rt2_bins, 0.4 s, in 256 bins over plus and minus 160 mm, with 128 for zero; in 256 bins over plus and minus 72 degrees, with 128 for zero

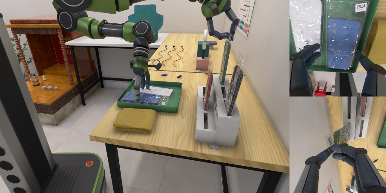R 830 -38 1065, 42 -4 -91, -88 22 -42, 0, tips 0 -15 148, 12 -6 133, -12 -6 133. L 526 -14 850, 0 1 -100, -25 -97 -1, 88, tips 0 53 146, 12 -52 147, -12 -52 147. Base. Camera 568 -723 1203, -4 88 -47, 100 2 -4

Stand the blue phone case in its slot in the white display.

0 128 128 128 128 128 128 255 128 128 128 128 128 128 128 128 128 128 128 118 128 128 128 77 128 128 128 128 128 128 128 128 128 128 128 128
